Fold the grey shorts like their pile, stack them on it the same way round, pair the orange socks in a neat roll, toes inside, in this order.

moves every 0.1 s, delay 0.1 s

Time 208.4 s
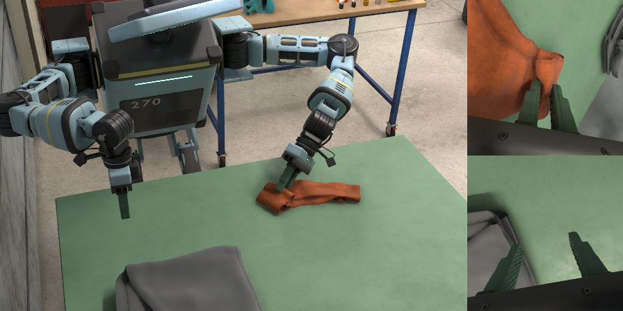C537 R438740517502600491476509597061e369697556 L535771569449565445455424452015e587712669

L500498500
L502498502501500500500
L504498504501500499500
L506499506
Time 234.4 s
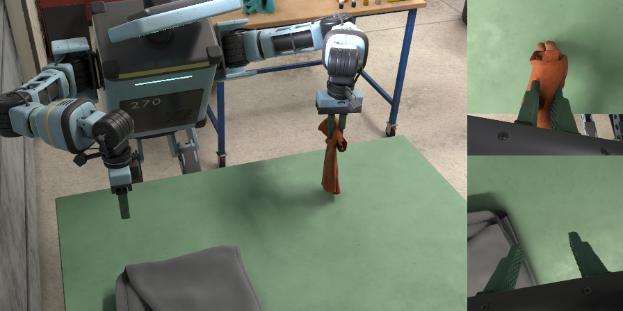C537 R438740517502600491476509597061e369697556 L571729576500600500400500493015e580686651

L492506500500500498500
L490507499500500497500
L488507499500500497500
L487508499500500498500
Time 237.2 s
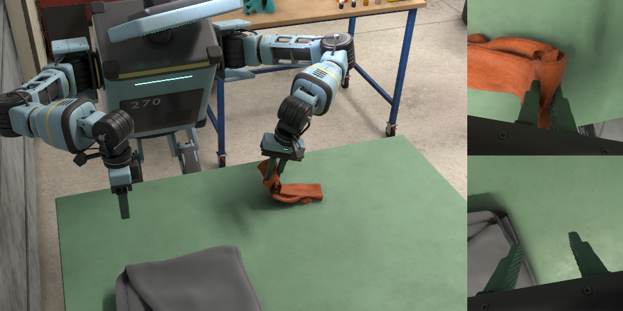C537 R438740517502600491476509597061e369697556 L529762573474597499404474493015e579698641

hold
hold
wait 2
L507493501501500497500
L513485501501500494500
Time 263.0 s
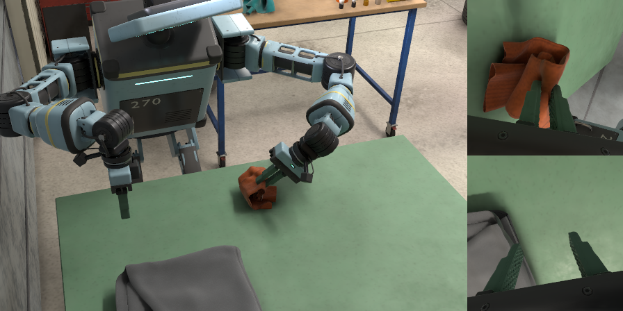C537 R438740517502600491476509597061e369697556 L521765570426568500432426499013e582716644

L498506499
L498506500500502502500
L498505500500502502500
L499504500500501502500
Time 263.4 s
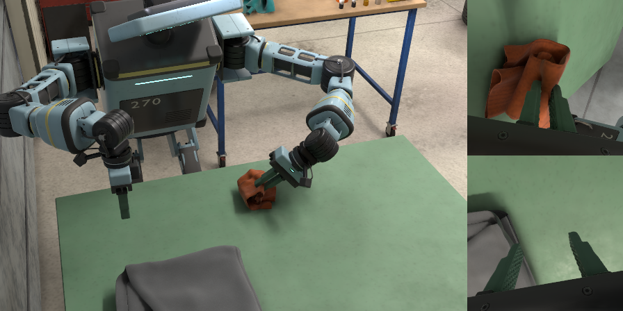C537 R438740517502600491476509597061e369697556 L520768570424565501435424500013e581718643

hold
L500501500
hold
hold
L503500500
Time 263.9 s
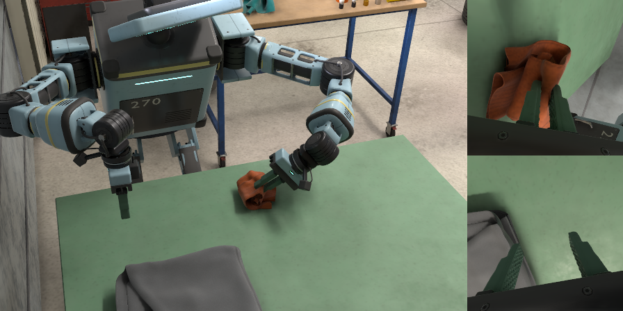C537 R438740517502600491476509597061e369697556 L520769570423564502436423501013e581719643

L506500500
L507500500500500501500
L507501500
L506501500500500501500
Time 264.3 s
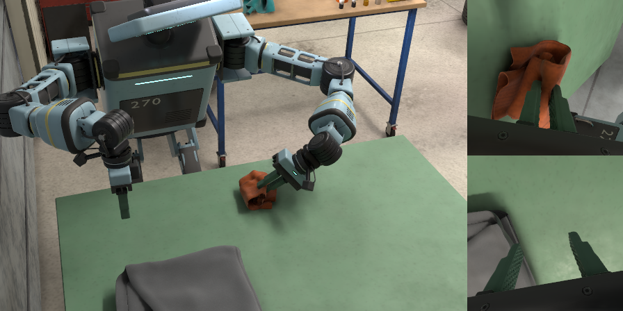C537 R438740517502600491476509597061e369697556 L522769570423564502436423501013e581719643

L506501500
L507502500500500501500
L507502499500500502500
L506503499
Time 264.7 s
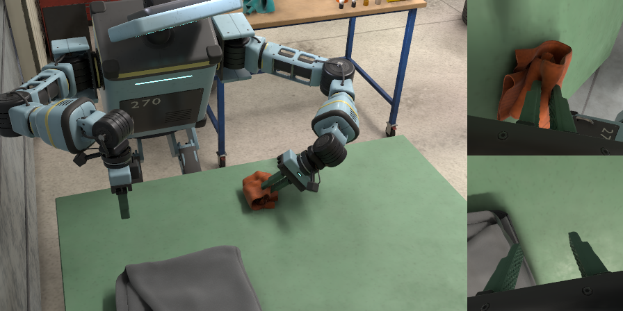C537 R438740517502600491476509597061e369697556 L525770570422563502437422501013e581720644

L505504500500500501500
L503503500
hold
hold
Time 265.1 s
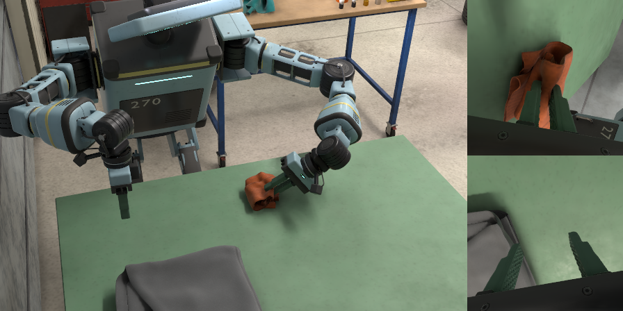C537 R438740517502600491476509597061e369697556 L527771570421562502438421501013e581721644

hold
L499498500500500500507
L497497500500500499510
L497497500500500499507
L498498501500500500507
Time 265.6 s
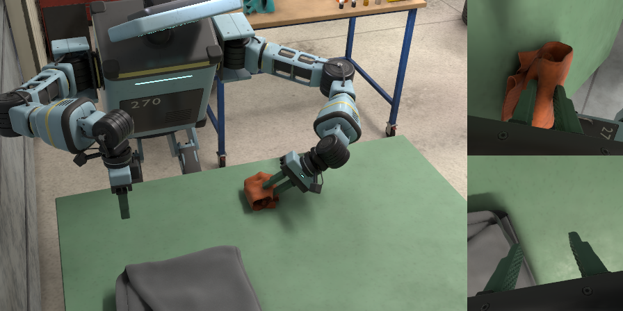C537 R438740517502600491476509597061e369697556 L526770570422562502438422501021e581721644

L499498501
L500497500500500499500
L501497500
L502498500
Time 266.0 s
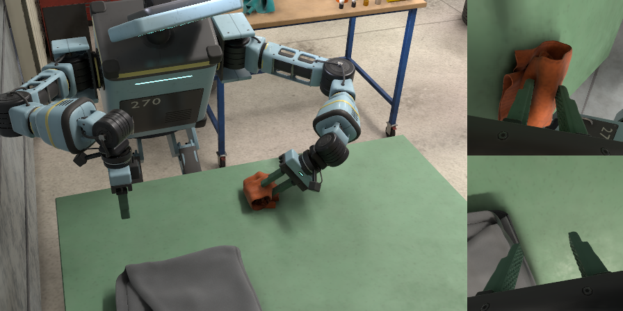C537 R438740517502600491476509597061e369697556 L526769570422563502437422501030e581720644

L504498500
L506498499
L507498499
L508499500
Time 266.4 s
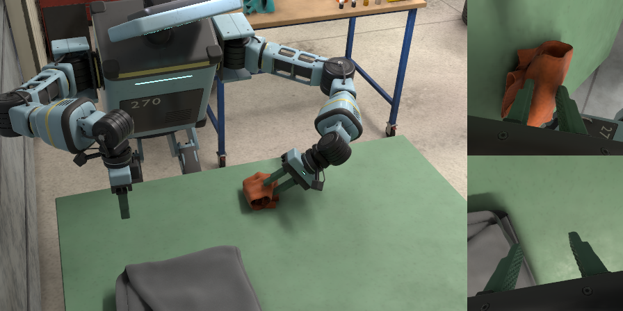C537 R438740517502600491476509597061e369697556 L528768570422563502437422501030e581720644

L509499500e501496501
L510498500
L510497500
L509498500
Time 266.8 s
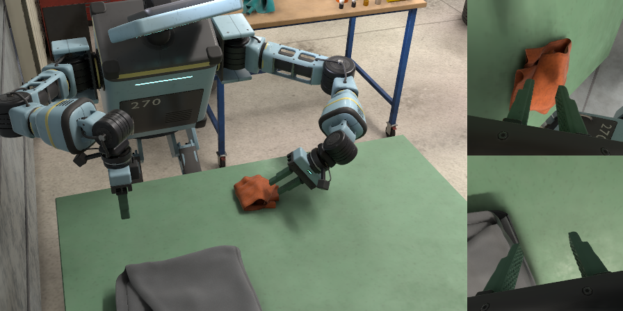C537 R438740517502600491476509597061e369697556 L532767570422563502437422501030e582719644

L508498500
L508497499500500500504
L508495499500500499500
L507493500500500497503
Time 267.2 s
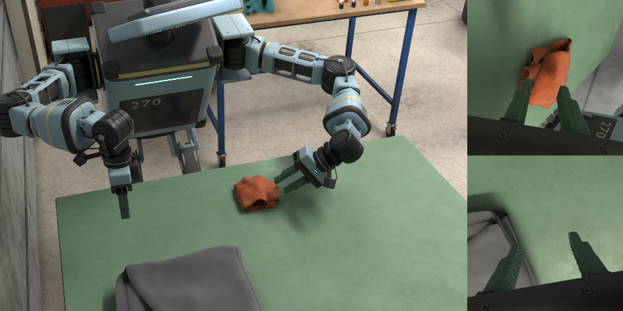C537 R438740517502600491476509597061e369697556 L536766570422563502437422501034e582718645

L506490500500500494500
L506488500500500493504
L507487500499500492500
L507487500500500491500
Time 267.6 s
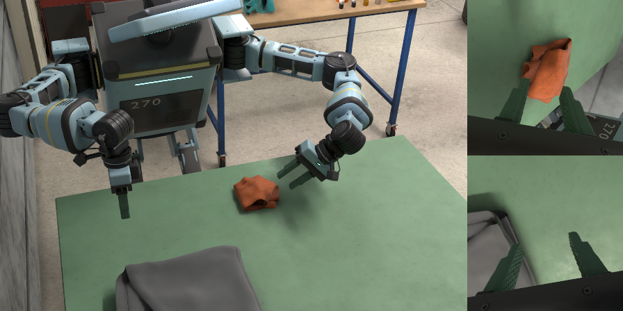C537 R438740517502600491476509597061e369697556 L538762570428570501430428501041e582715645

L504491500500500494500
L501497500
hold
hold
L494498499500498494505
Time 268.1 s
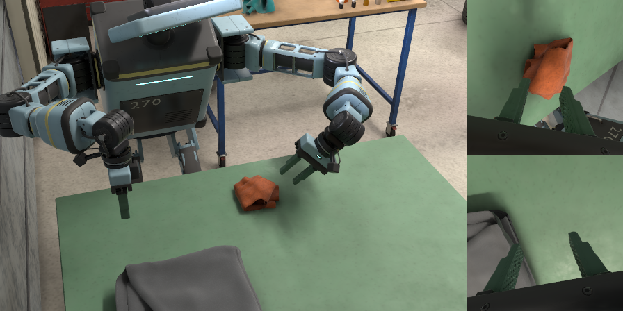C537 R438740517502600491476509597061e369697556 L540759570433574501426433501041e582712646

L489496498500497488510e499486498
L486496497500496486500
L487497497500496486505
L487498497500497486500
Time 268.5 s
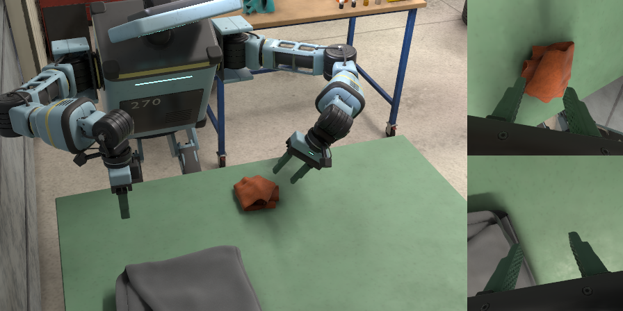C537 R438740517502600491476509597061e369697556 L536757569444583499417444498051e582708645

L487498497500497487504
L486499498501496487500
L486500498501497487503
L486501498501497487500
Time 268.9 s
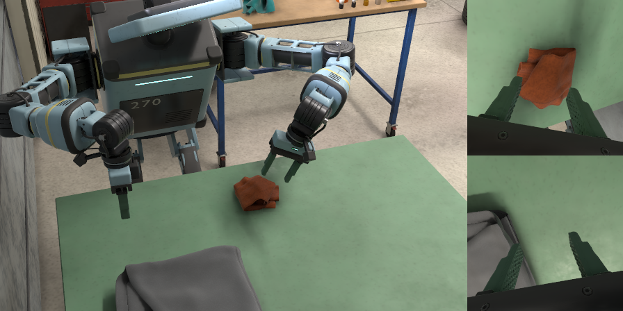C537 R438740517502600491476509597061e369697556 L530757568463593497408463493060e580703641

L486502498501497487503
L486503499501497487500e487485482
L486504499501498488500
L486504499501498488500
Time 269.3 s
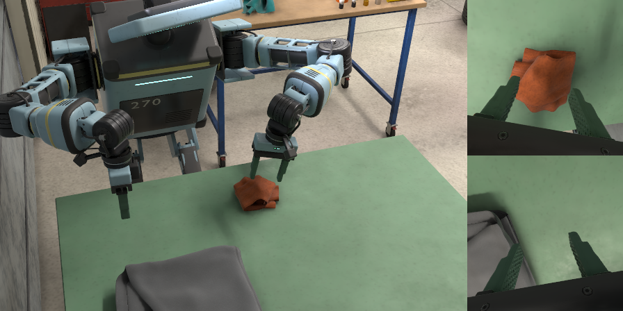C537 R438740517502600491476509597061e369697556 L524758567482598498402482488066e575698633

L486505499502498488505
L485507499502498488500
L484507500502497488500
L484508500502498488500
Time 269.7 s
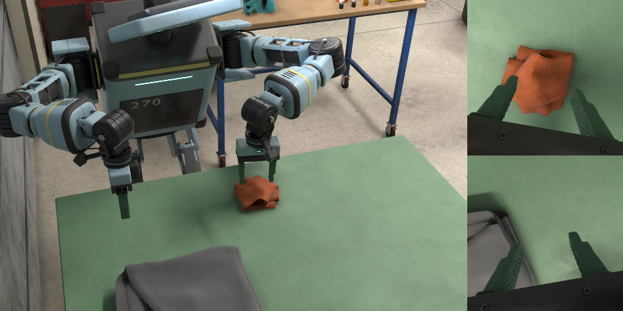C537 R438740517502600491476509597061e369697556 L517760566500600500401500485071e568693624

L486508500501498489500
L491505500501499494500
L497502500500500498503
L500501500500500500500
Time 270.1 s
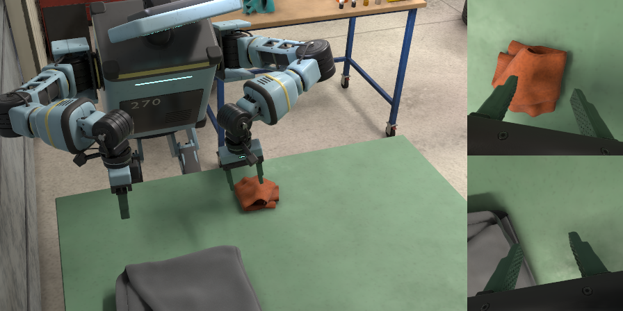C537 R438740517502600491476509597061e369697556 L511763566515599503403515483071e559692616

hold
hold
hold
L500503500
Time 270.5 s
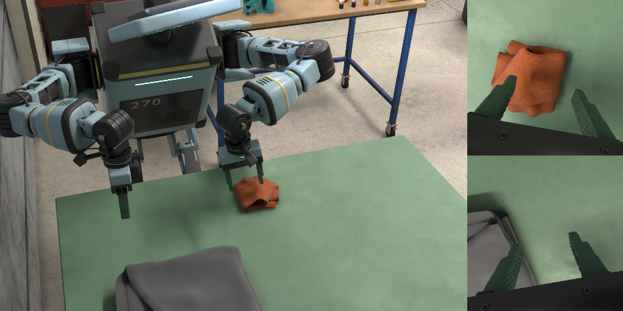C537 R438740517502600491476509597061e369697556 L511763566515599503403515483074e559692616

L501506500
L500509500
L500510500
L500511500e499503498
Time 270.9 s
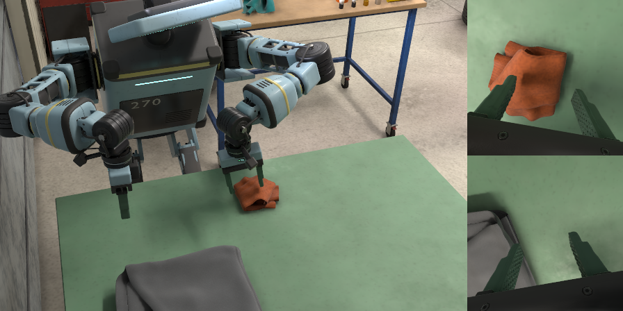C537 R438740517502600491476509597061e369697556 L511766566515599503403515483074e559693615

L500512500e499503498
L500512500e499504498
L500512500
L500511500
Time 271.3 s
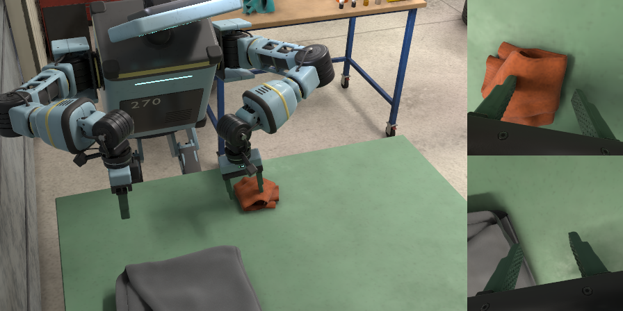C537 R438740517502600491476509597061e369697556 L511772567515599503403515483074e559695614

L500510500
L500509500
L500507499
L500505500
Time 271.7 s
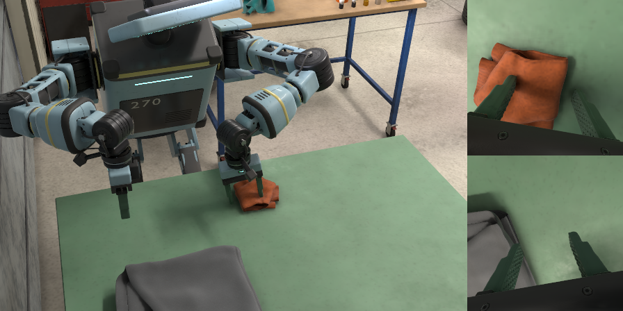C537 R438740517502600491476509597061e369697556 L511775567515599503403515483074e559697614

hold
hold
hold
L502502500500500500493
L503502500
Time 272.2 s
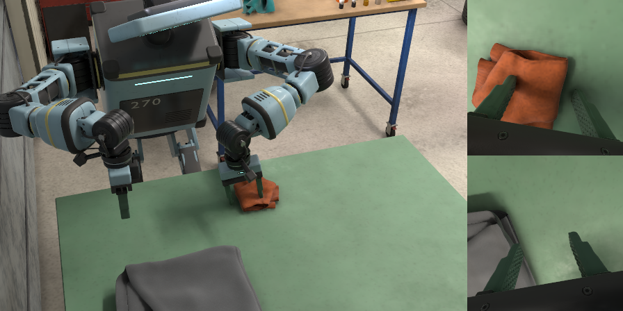C537 R438740517502600491476509597061e369697556 L511776567516599503403516483074e559698613

L504502500500500500493
L504502500500500499493
L504502500501500498500
L503502500501500498493
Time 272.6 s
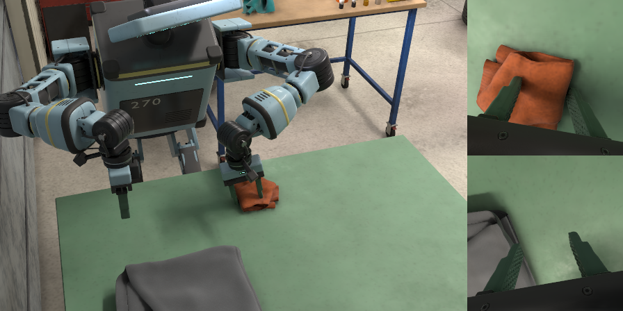C537 R438740517502600491476509597061e369697556 L513776567518598503403518483060e559697614

L504502501500500498500
L504501501500500498493
L505501501500500498500
L504502501501500497493
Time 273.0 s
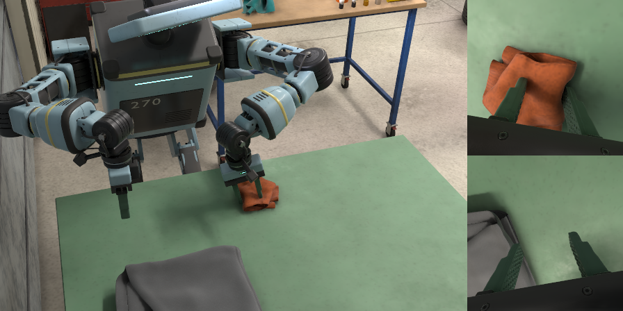C537 R438740517502600491476509597061e369697556 L515776567522598504404522483047e558697613

L505502501501500496500
L504502500501500496493
L504501501501500495500
L504501501501500494493
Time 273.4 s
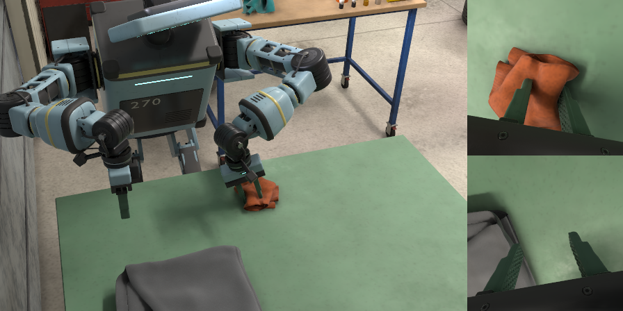C537 R438740517502600491476509597061e369697556 L516776567528596505405528484034e557696612

L505501501501500493500
L504502500501500493493
L504502500501500494500e492496495
L503501501501500496496
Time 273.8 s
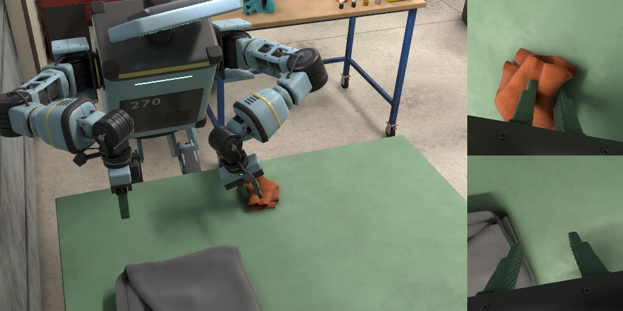C537 R438740517502600491476509597061e369697556 L518776567537593506409538484022e553696610

hold
hold
L501502500500499500493
hold
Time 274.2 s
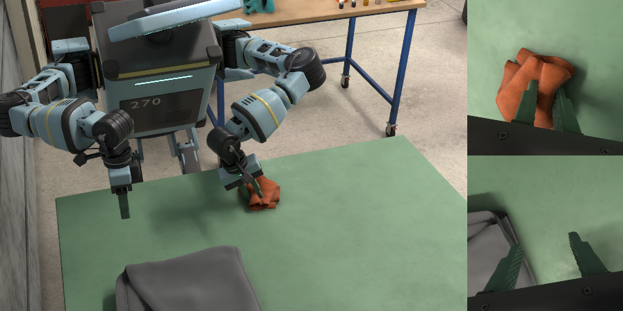C537 R438740517502600491476509597061e369697556 L518775568540592507410540484016e552694609

L501502500500500500494
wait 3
L501501500500500500494
L501501500500500500504
L500502501500500500504
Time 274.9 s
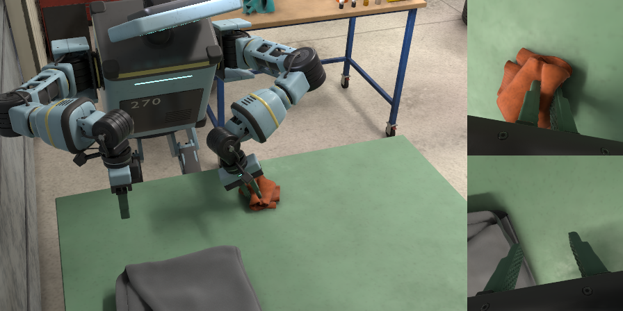C537 R438740517502600491476509597061e369697556 L518775567540591507410541484014e552694609

hold
L501502500
hold
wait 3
L501500501499500507500
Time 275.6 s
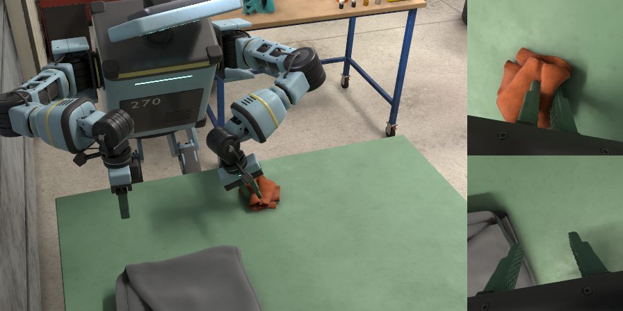C537 R438740517502600491476509597061e369697556 L518775568540591507410541484014e552694609

L502499501498501513500
L503499500498501515500
L502499500498501515500
L502498500497501515500
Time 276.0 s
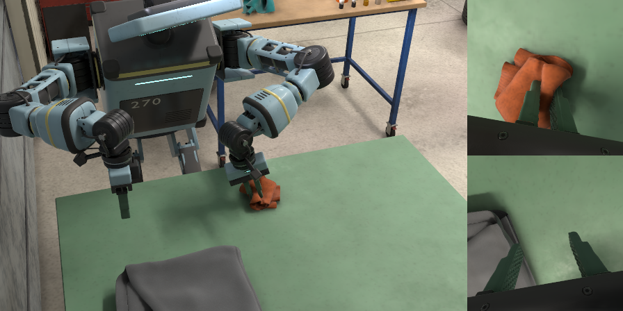C537 R438740517502600491476509597061e369697556 L519774568524597504404524484014e558695614

L502498501497501515500
L502498500498501516500
L503498500498501516500e518508520
L503498500498501515500
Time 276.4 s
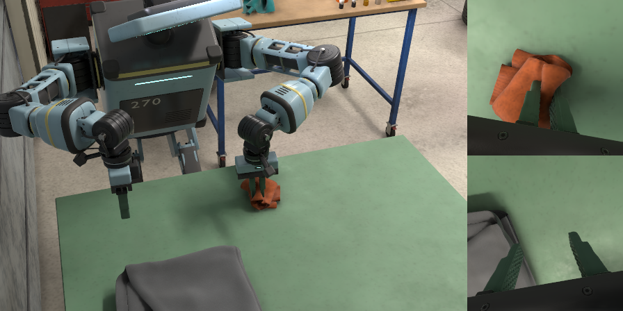C537 R438740517502600491476509597061e369697556 L520773568501600500401501484013e568699622

L503498500498501515500
L503498500498501515500
L503498500498501515500
L503498500498501515500
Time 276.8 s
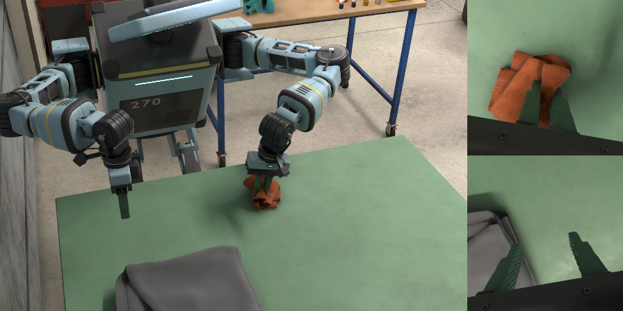C537 R438740517502600491476509597061e369697556 L521772568479598497403479486013e575703631

L504497500498501515504
L504497500498501515500
L503498500498502515500e507510513
L503499499498502515500
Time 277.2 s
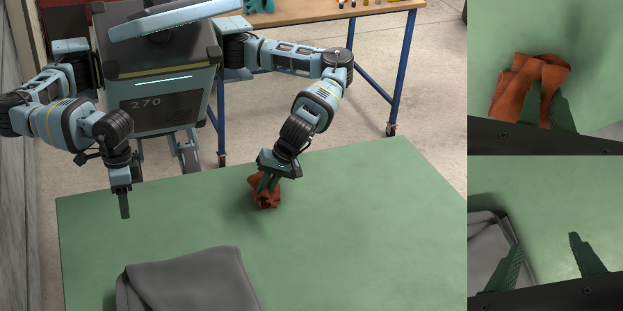C537 R438740517502600491476509597061e369697556 L523771568458590495410457488013e579709638

L503499499498501514500
L504499500499501513500
L503499500499501514500
L503500500499501514500
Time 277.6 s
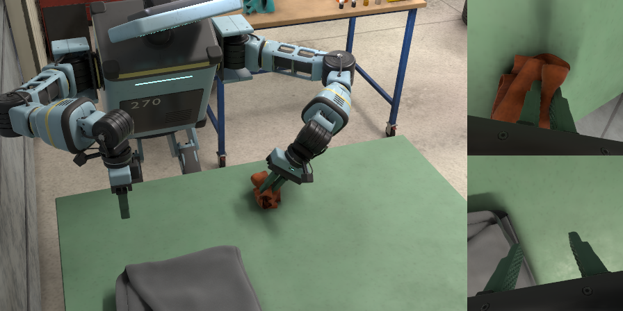C537 R438740517502600491476509597061e369697556 L524770567440580494421440491013e581713643

L504500500499501513500
L503500499498502513500
L502500499498501512500
L502501499499501507500
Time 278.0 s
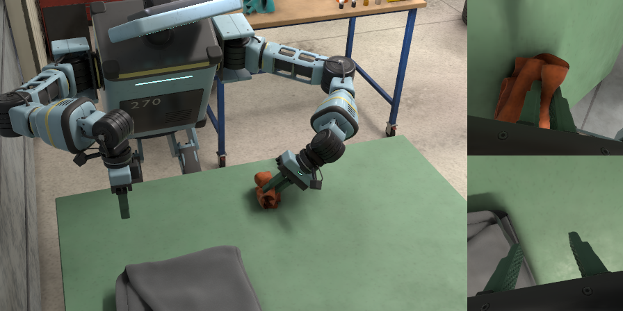C537 R438740517502600491476509597061e369697556 L526770567425566493434425494012e582719645

L501500500
hold
hold
hold
hold
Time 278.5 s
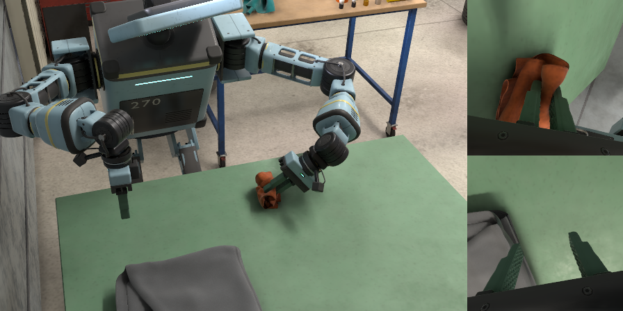C537 R438740517502600491476509597061e369697556 L526770567423563493437422495012e582721645

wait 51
L502501500500500501500
L504501500500500502500
L505501499500501502500
L506501499500501502500
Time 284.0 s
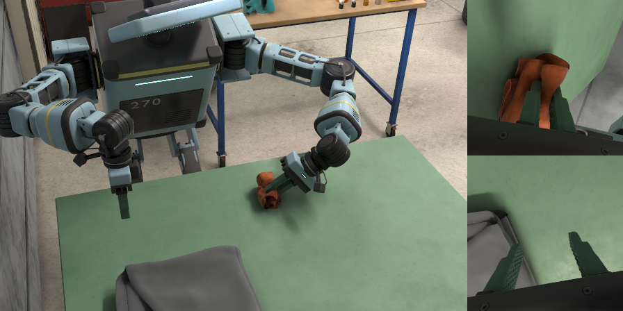C537 R438740517502600491476509597061e369697556 L527771567422562494438421495012e582721646

L506501500
L505501500500501501500e500497500
hold
hold
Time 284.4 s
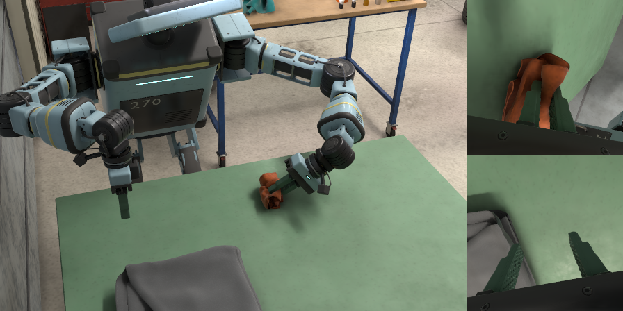C537 R438740517502600491476509597061e369697556 L530771567420560495440420496012e582721645

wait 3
L500500500
L500499500500500500510
L500498500
L500498500500500500507
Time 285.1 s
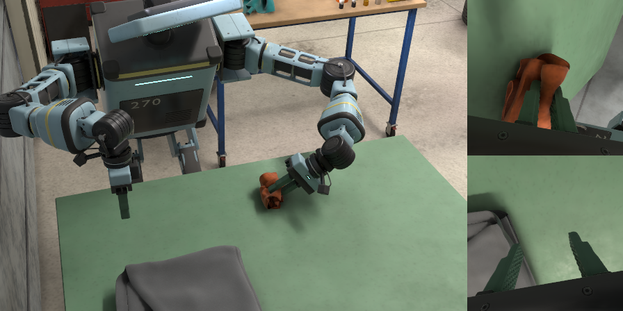C537 R438740517502600491476509597061e369697556 L529771567421560495440420496021e582721645

L500498500
hold
L501499500
L502499500
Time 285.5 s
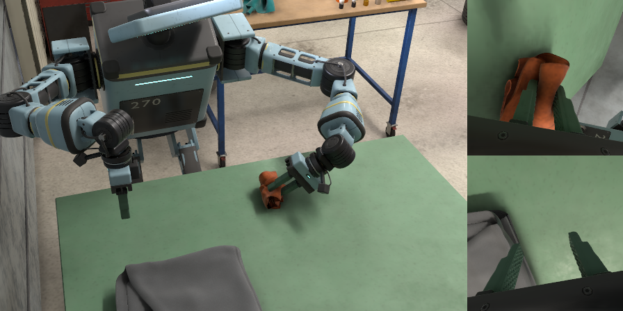C537 R438740517502600491476509597061e369697556 L529770567421560495440420496022e582721645

L504499500
L506499500
L508499501
L509499501500500499500
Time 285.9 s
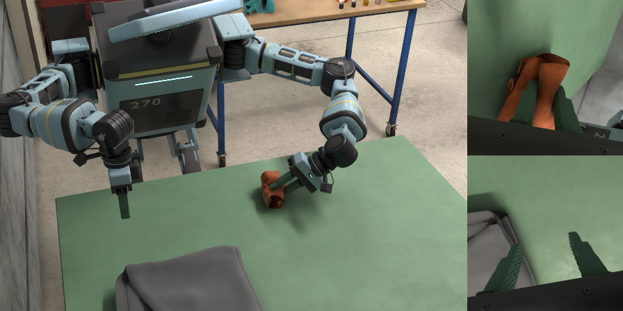C537 R438740517502600491476509597061e369697556 L532769567421560495440420496022e582721645

L510500501
L510499500
L506500500
hold
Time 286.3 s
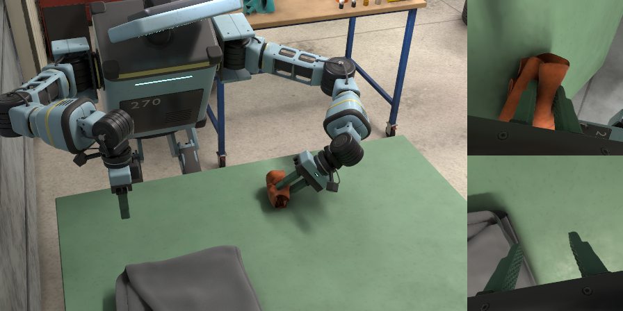C537 R438740517502600491476509597061e369697556 L536769567421561495439421496022e582720646

hold
hold
L501500500500500497503
L502500500500500493505
L502499500500500491500
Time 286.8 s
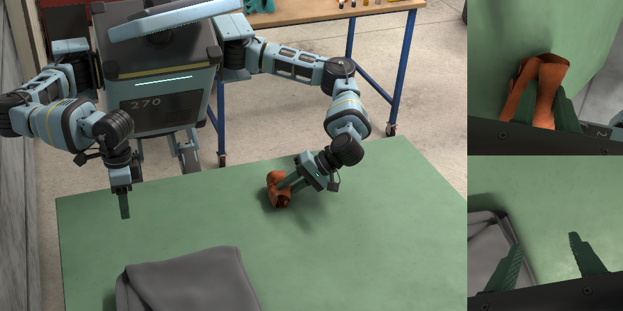C537 R438740517502600491476509597061e369697556 L536769567422563495438422496025e582720646

L502499500501500491500
L502500500501499492500
L502500500500500492505
L502500500501500491500
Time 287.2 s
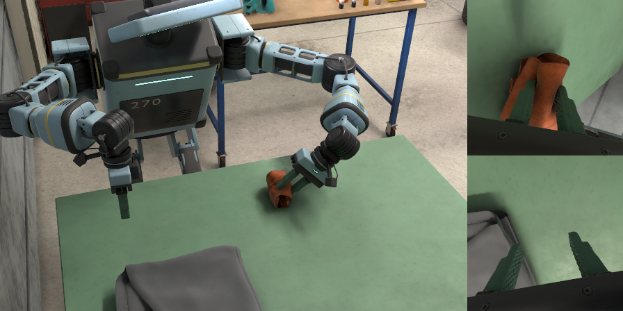C537 R438740517502600491476509597061e369697556 L537769567431572495428431495027e582717646

L502500500501500491505
L502500501501500491500
L503500500500500491505e499489497
L503500500500500490500
